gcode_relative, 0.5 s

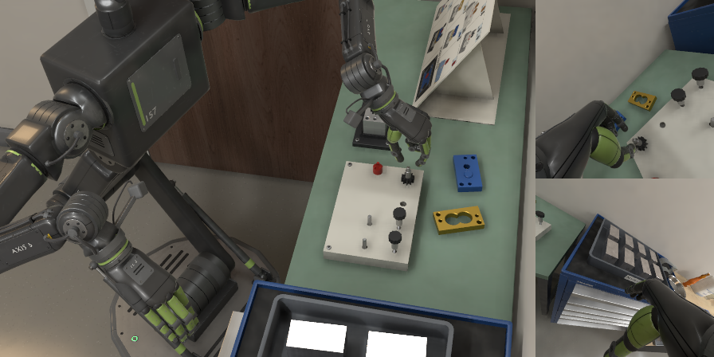R 401 -375 203, 0 0 -100, 100 0 0, 96, tips 15 -12 123, 21 106 124, 4 106 125, -13 107 122, -28 104 102. L 549 217 94, 3 1 -100, -99 -17 -3, 12, tips 15 -28 124, 15 -67 125, 6 -44 74, -10 -40 66, -21 -39 60. Base. Camera 1031 -796 1302, -44 51 -74, 82 57 -10

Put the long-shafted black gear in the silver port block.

T2 G91 G1 X-0.4 Y-0.8 Z-30.9 A0.0 B0.0 C0.0 S6.4
T2 M100 (thumb) 0.0 -3.7 -0.8
T2 M100 (index) 0.1 2.3 -0.4
T2 M100 (ring) 0.1 0.1 0.2
